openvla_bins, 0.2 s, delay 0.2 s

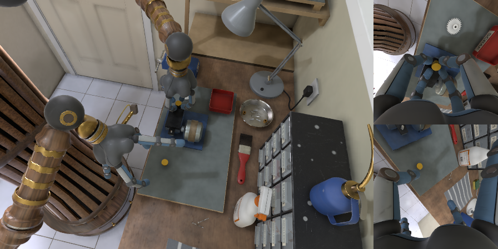R -130 119 703, 53 52 67, 9 76 -65, 109, tips 0 -65 179, 144 0 159, 0 64 179, -146 0 157. L -35 -88 899, -4 49 87, 56 -71 43, 30, tips 0 25 178, 25 0 178, 0 -25 179, -25 0 178. Camera 876, 4 -49 -87

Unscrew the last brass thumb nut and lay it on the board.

128 128 128 128 128 128 143 128 128 128 128 128 128 128 128 128 128 128 128 128 127 128 125 163 192 40 128 128 128 128 128 128 128 128 128 128 128 128
